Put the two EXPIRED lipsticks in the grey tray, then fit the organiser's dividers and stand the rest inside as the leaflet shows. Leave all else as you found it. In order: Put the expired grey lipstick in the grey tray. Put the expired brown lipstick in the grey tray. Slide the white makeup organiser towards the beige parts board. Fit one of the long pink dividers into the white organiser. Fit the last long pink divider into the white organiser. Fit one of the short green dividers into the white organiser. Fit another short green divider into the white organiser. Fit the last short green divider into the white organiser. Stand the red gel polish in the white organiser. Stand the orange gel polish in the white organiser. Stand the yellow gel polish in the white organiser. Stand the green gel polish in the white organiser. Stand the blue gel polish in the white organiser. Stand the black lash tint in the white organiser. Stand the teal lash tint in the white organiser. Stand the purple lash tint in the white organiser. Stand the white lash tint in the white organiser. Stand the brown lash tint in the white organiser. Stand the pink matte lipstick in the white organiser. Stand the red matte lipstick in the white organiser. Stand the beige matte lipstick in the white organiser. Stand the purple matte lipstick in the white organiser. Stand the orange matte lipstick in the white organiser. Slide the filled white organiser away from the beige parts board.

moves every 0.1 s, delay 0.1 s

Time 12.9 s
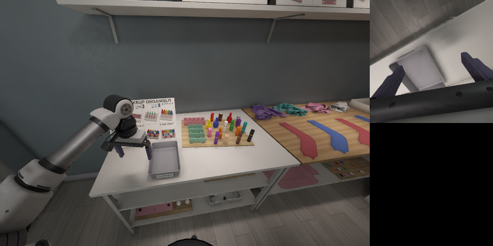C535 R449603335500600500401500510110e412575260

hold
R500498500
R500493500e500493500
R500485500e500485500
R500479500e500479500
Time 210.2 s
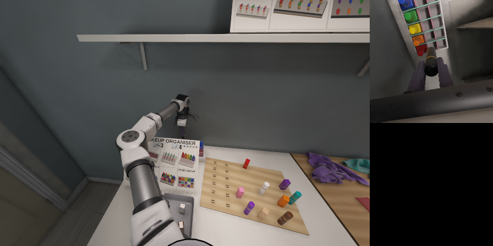C535 R495630405499600500486500401022e457573324

R496500501
hold
hold
hold
R501510499
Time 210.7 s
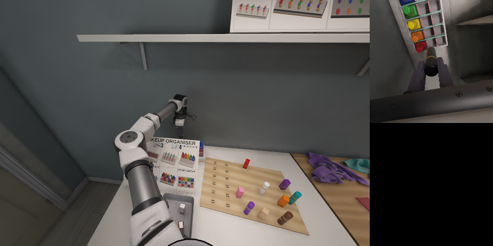C535 R493630405500600500487500401022e456573323

R502521498500500501500
R501530498
R501532499
R500528500
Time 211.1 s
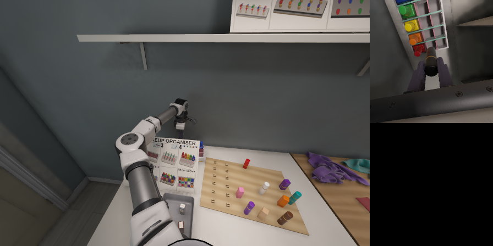C535 R494638404499600500487500401022e456577323

R500521500
R500519500
R500519500
R500520500
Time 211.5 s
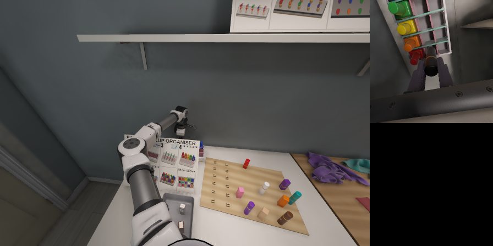C535 R494648404499600500487500401022e456582324

R500519500
R500515500
R500511500
hold
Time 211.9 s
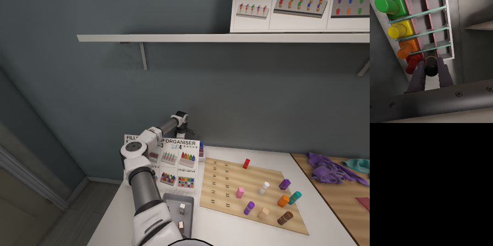C535 R494656404499600500487500401022e456586324

hold
R500502500500500500514
R500502500500500500508
hold
hold
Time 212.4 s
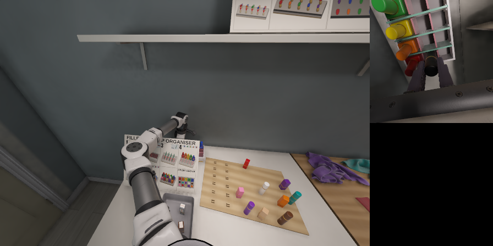C535 R494657404499600500486500401022e457587324

R500499500
R500491500
R502483500
R507477499e500492500
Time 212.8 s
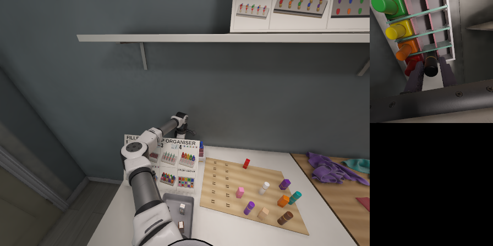C535 R494657404499600500487500401030e456586324

R514473498
R529474497
R544479494
R553489493
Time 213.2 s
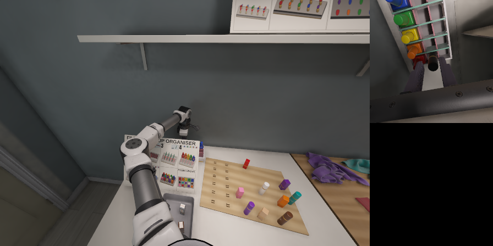C535 R501646404499600500487500401030e458582325

R554497492
R554500489
R553501484
R551501478
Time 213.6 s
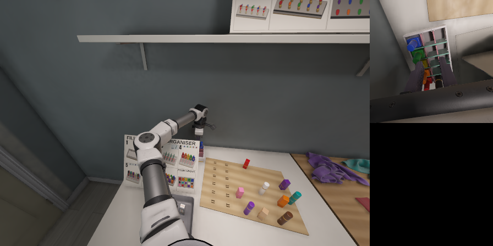C535 R524643400499600500487500401030e469580330

R549501474
R547501470
R546502468
R545502467
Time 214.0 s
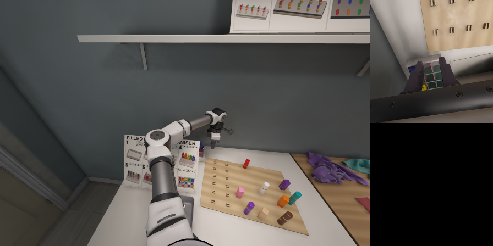C535 R546644389499600500487500401030e477580332

R545501466
R545501466
R545501467e527505505
R545501467
